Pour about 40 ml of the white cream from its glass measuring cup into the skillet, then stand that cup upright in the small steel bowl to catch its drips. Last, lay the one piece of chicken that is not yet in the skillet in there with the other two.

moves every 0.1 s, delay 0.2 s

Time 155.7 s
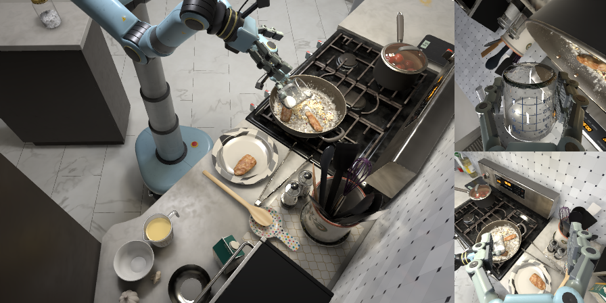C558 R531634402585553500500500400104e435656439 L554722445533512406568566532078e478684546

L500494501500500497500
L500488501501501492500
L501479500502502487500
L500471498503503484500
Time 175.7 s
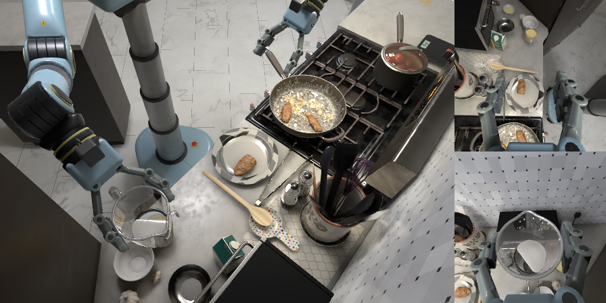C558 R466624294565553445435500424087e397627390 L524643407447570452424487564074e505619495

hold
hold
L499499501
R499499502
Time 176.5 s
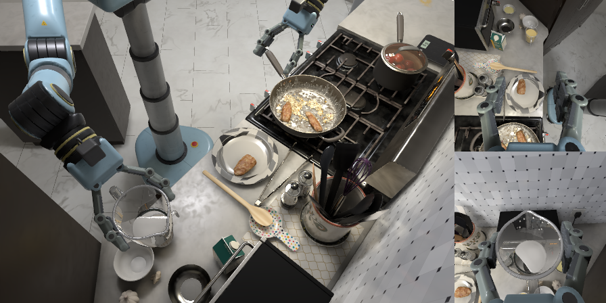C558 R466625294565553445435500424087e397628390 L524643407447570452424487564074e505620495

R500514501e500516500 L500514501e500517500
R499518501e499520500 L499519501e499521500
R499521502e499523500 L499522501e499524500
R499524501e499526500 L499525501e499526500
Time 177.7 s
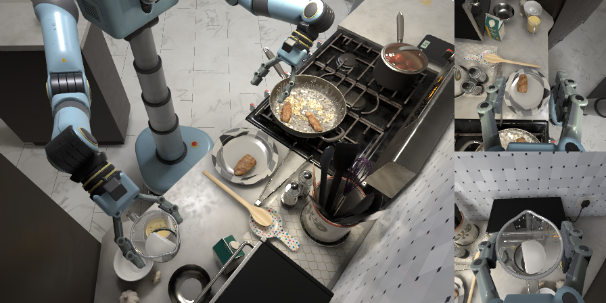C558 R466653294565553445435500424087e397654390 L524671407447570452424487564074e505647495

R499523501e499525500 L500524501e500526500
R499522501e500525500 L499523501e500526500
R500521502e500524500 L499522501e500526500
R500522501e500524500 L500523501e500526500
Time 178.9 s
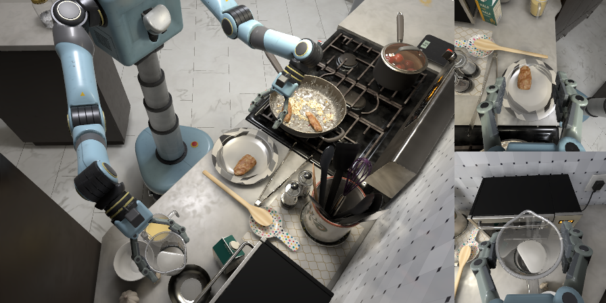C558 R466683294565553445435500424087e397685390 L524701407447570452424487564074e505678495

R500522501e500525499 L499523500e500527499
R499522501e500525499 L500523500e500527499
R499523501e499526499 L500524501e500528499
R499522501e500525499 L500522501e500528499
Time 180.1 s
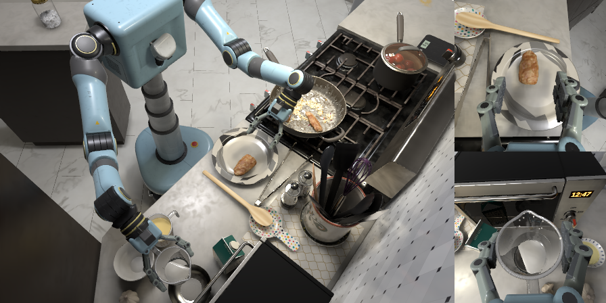C558 R466712294565553445435500424087e396716388 L524730407447570452424487564074e506712493

R499515501e500522497 L500516500e501525498
R499511502e500518498 L500513500e501520498
R499508502e500513499 L499509501e500515499
R499504501e500508500 L499505501e500508501
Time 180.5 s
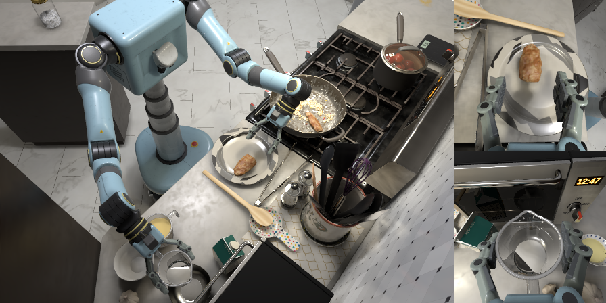C558 R466720294565553445435500424087e396726387 L524738407448570452424487564074e506723493

R499502501
hold
hold
hold
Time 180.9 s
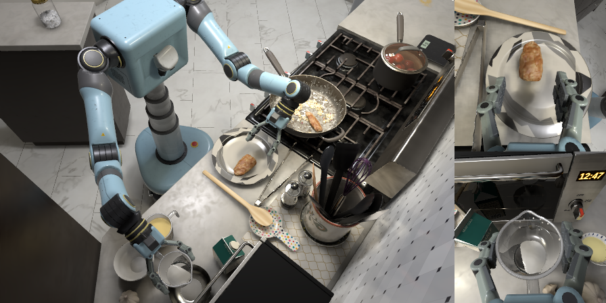C558 R466721294565553445435500424087e396730387 L524740407447570452424487564074e506727492

hold
hold
hold
hold
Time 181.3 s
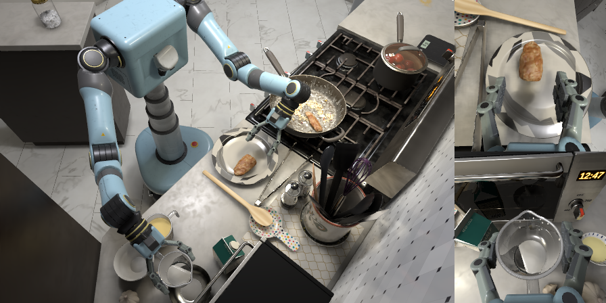C558 R466722294565553445435500424087e396730387 L524740407447570452424487564074e506727492

hold
hold
hold
hold
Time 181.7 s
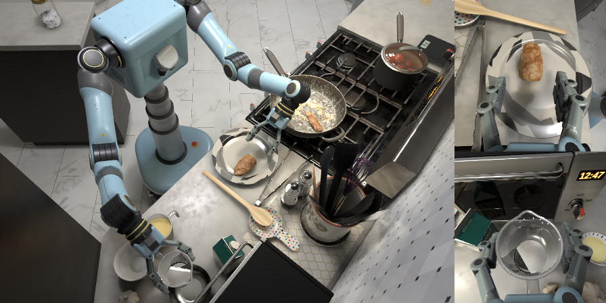C558 R466722294565553445435500424087e396730387 L524740407447570452425487564074e506727492

hold
hold
hold
hold
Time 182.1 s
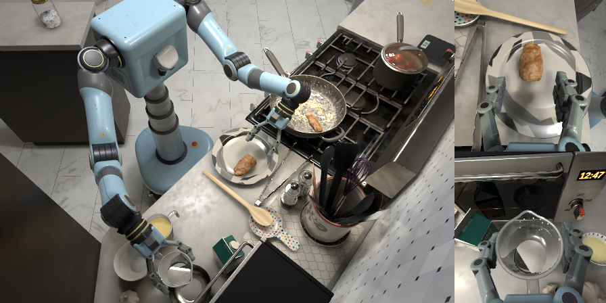C558 R466722294565553445435500424087e396730387 L524740407447570452425487564074e506727492

hold
hold
hold
hold
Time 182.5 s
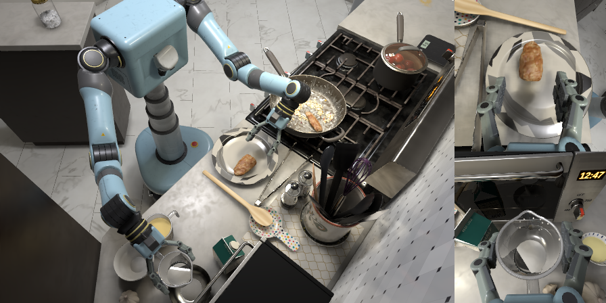C558 R466722294565553445435500424087e396730387 L524740407447570452424487564074e506727492

hold
hold
hold
hold
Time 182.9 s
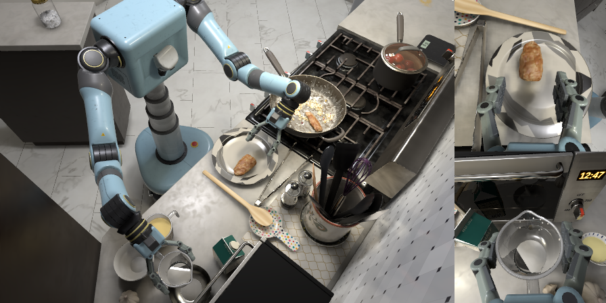C558 R466722294565553445435500424087e396730387 L524740407447570452424487564074e506727492

hold
hold
hold
hold
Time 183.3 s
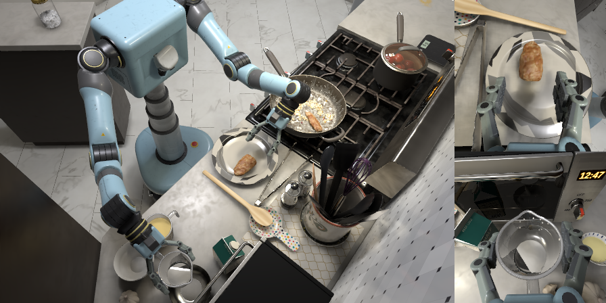C558 R466722294565553445435500424087e396730387 L524740407447570452424487564074e506727492

hold
hold
hold
hold
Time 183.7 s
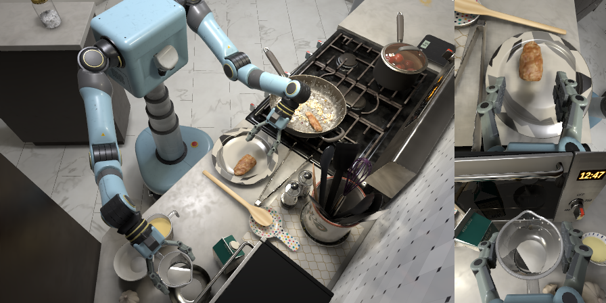C558 R466722294565553445435500424087e396730387 L524740407447570452425487564074e506727492

hold
hold
hold
hold
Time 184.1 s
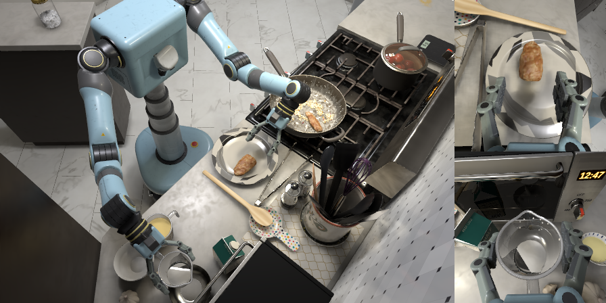C558 R466722294565553445435500424087e396730387 L524740407447570452425487564074e506727492

hold
hold
hold
hold
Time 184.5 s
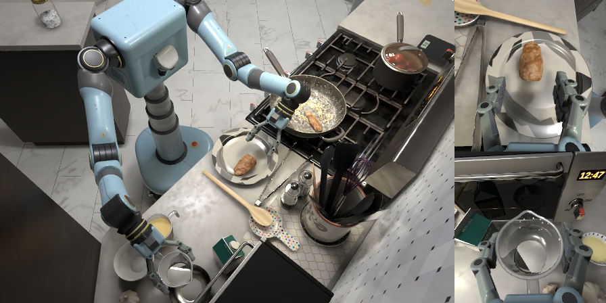C558 R466722294565553445435500424087e396730387 L524740407447570452425487564074e506727492

hold
hold
hold
hold
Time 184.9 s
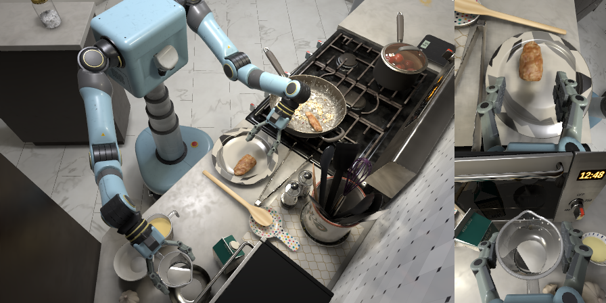C558 R466722294565553445435500424087e396730387 L524740407447570452424487564074e506727492

hold
hold
hold
hold
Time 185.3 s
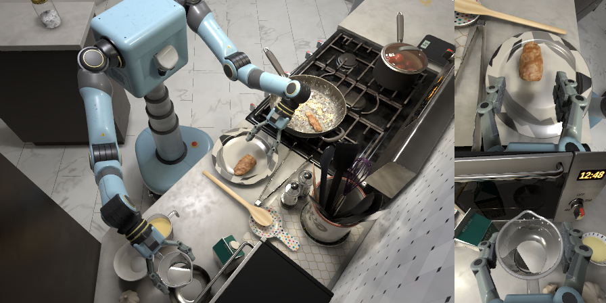C558 R466722294565553445435500424087e396730387 L524740407447570452425487564074e506727492

hold
hold
hold
hold
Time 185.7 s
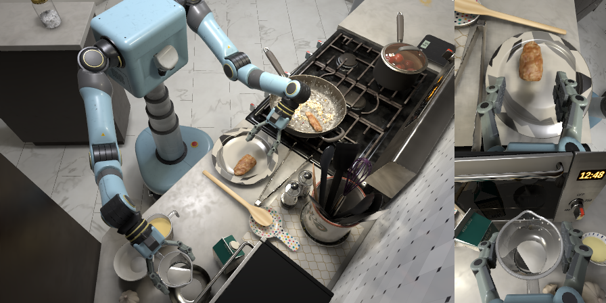C558 R466722294565553445435500424087e396730387 L524740407447570452425487564074e506727492

hold
hold
hold
hold
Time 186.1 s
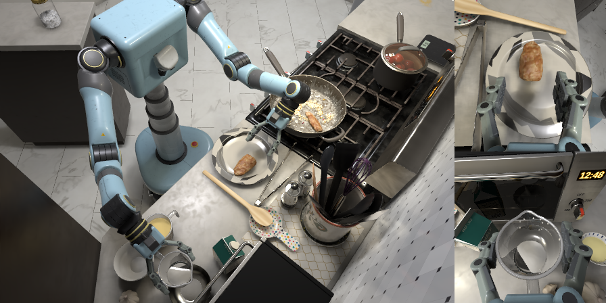C558 R466722294565553445435500424087e396730387 L524740407447570452425487564074e506727492

hold
hold
hold
hold
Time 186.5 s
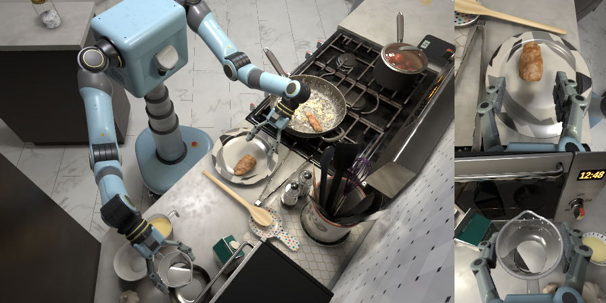C558 R466722294565553445435500424087e396730387 L524740407447570452425487564074e506727492

hold
hold
hold
hold
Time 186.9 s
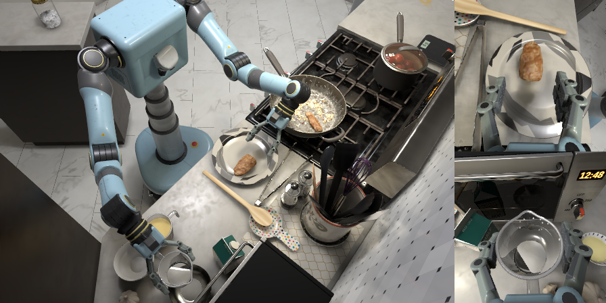C558 R466722294565553445435500424087e396730387 L524740407447570452425487564074e506727492

hold
hold
hold
hold
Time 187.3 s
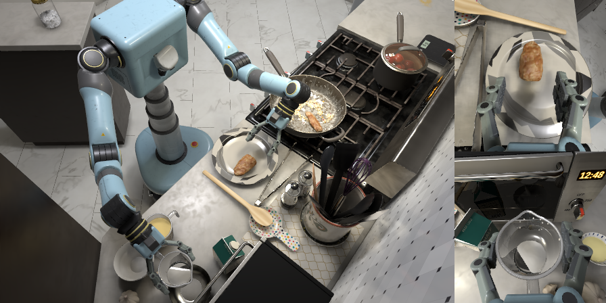C558 R466722294565553445435500424087e396730387 L524740407447570452425487564074e506727492

hold
hold
hold
hold
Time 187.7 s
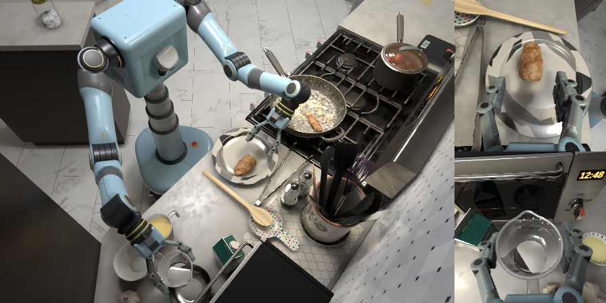C558 R466722294565553445435500424087e396730387 L524740407447570452425487564074e506727492

hold
hold
hold
R503500498
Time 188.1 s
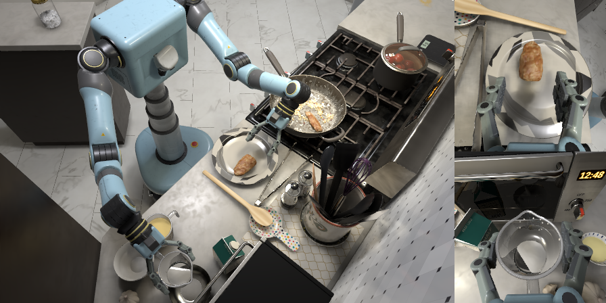C558 R466722294565553445435500424087e396730387 L524740407447570452425487564074e506727492

R507502495499500500500
R513507490498500500500
R515511487497501500500
R512518489
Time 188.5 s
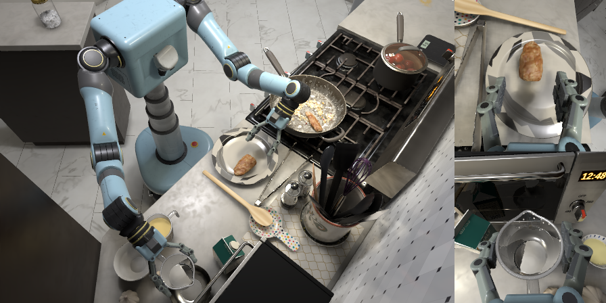C558 R468723293565553445436500423087e398729387 L524740407447570452424487564074e506727492

R508524494
R502527497
R500525500
R499518501
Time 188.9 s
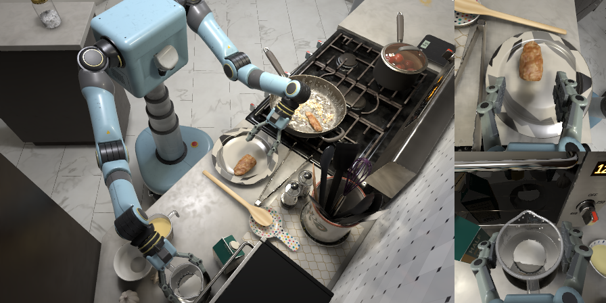C558 R473732288564552444435498424087e402728388 L524740407447570452424487564074e506727492

R500512501
R500507501
R500506501
R499502501
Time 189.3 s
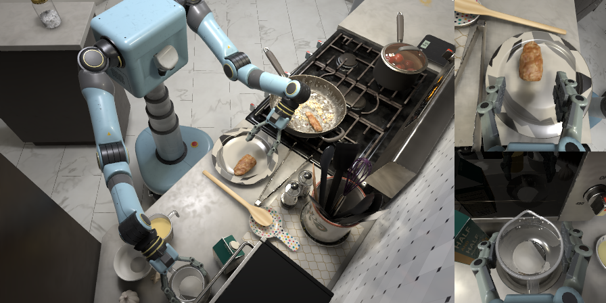C558 R473739288564552443435498424087e402731389 L524740407447570452425487564074e506727492

hold
hold
hold
hold
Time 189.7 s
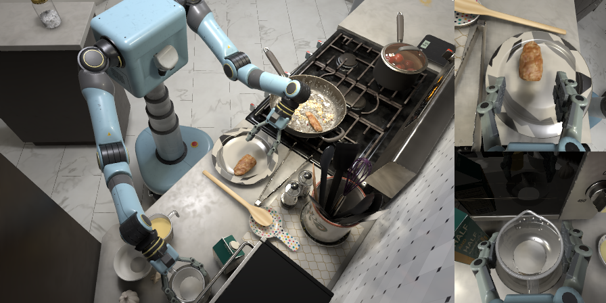C558 R473741288564552443435498424087e401732389 L524740407447570452424487564074e506727492

hold
hold
hold
hold
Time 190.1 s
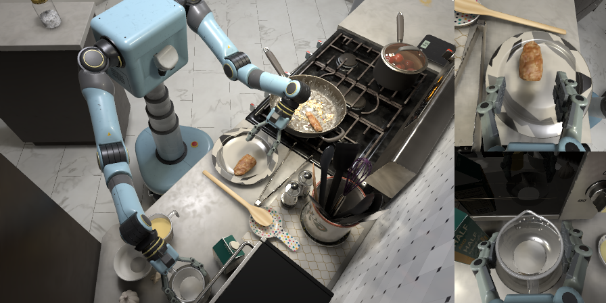C558 R473741288564552443435498424087e401732389 L524740407447570452424487564074e506727492

hold
hold
hold
hold
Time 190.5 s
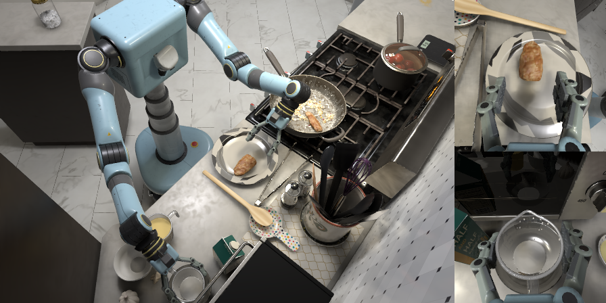C558 R473741288564552443435498424087e401732389 L524740407447570452424487564074e506727492

hold
hold
hold
hold
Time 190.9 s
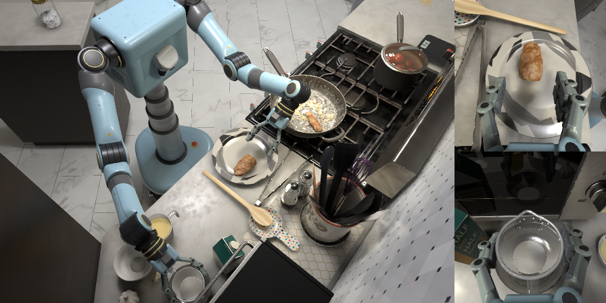C558 R473741288564552443435498424087e401732389 L524740407447570452425487564074e506727492

hold
hold
hold
hold
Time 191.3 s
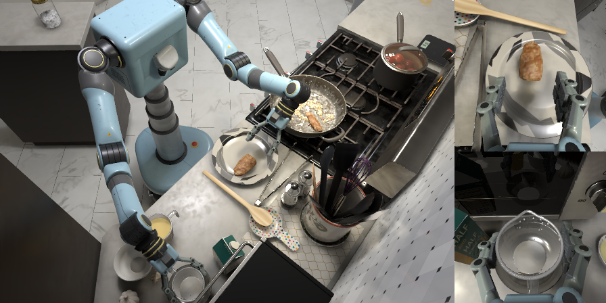C558 R473741288564552443435498424087e401732389 L524740407447570452425487564074e506727492

hold
hold
hold
hold
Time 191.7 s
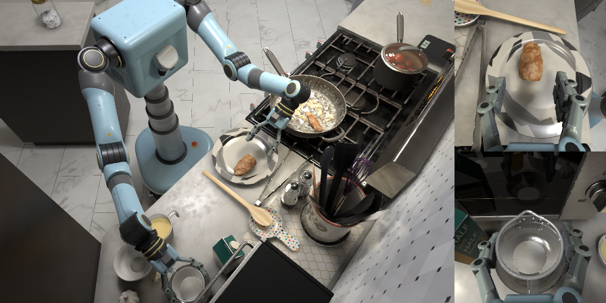C558 R473741288564552443435498424087e401732389 L524740407447570452425487564074e506727492

hold
hold
hold
hold
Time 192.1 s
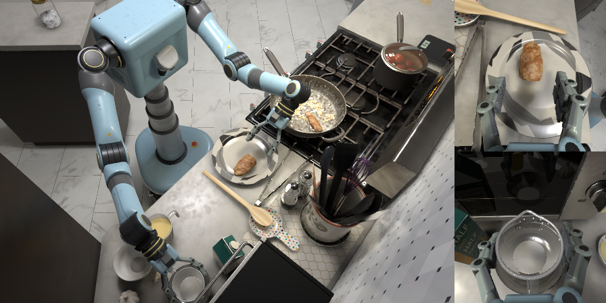C558 R473741288564552443435498424087e401732389 L524740407447570452425487564074e506727492

hold
hold
hold
hold
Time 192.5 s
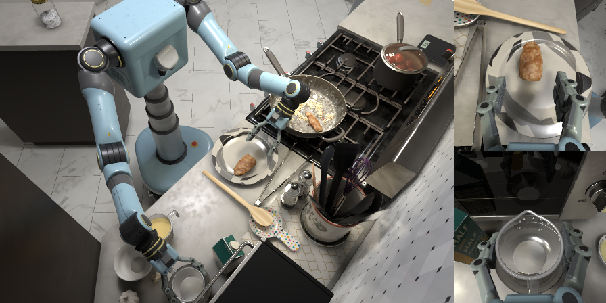C558 R473741288564552443435498424087e401732389 L524740407447570452425487564074e506727492

hold
hold
hold
hold
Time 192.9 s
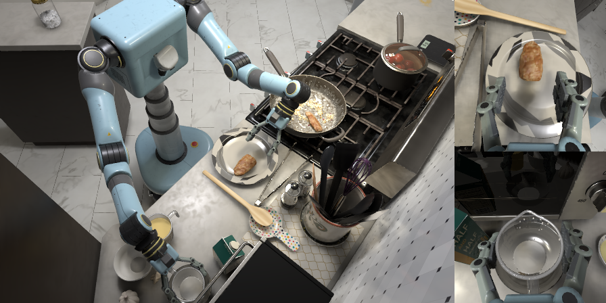C558 R473741288564552443435498424087e401732389 L524740407447570452425487564074e506727492

hold
hold
R500499501500500500513
R500500501
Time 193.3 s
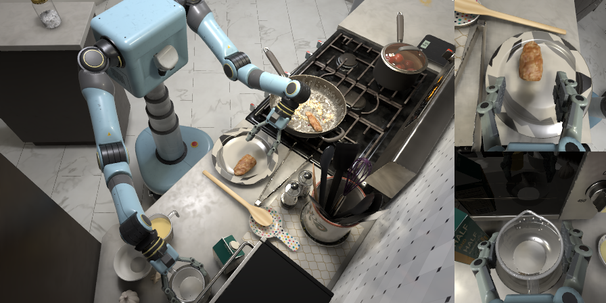C558 R473741288564552443435498424087e401732389 L524740407447570452425487564074e506727492

hold
hold
hold
R498498502
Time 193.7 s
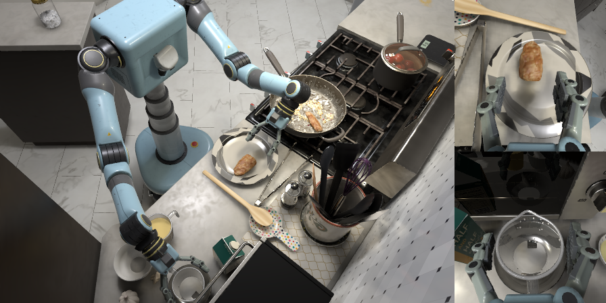C558 R473741288564552443435498424103e401733389 L524740407447570452425487564074e506727492

R495495504
R490489508
R485483513
R481478517500499500500
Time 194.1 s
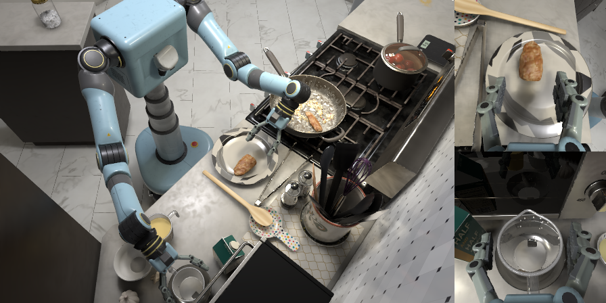C558 R472740289564552443435498424104e400733389 L524740407447570452425487564074e506727492

R480477518
R479474519500497500500
R478471520500494500500
R476466522500491500500
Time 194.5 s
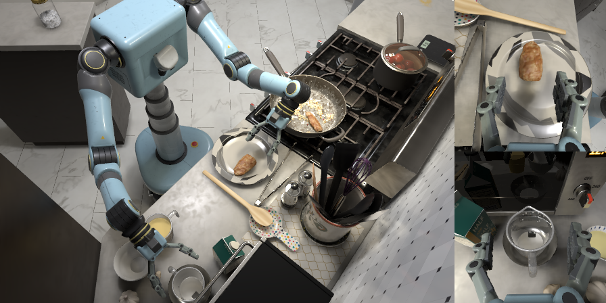C558 R465731296565551443435497424104e392737389 L524740407447570452425487564074e506727492

R474463524500490500500
R476463523500490500500
R479467520501490500500
R484475515501492500500
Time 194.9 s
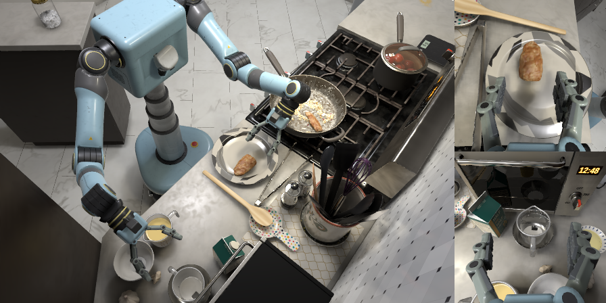C558 R455718305570551451444497417104e380735387 L524740407447570452425487564074e506727492

R489484510500495500500
R494491506500497500500
hold
hold
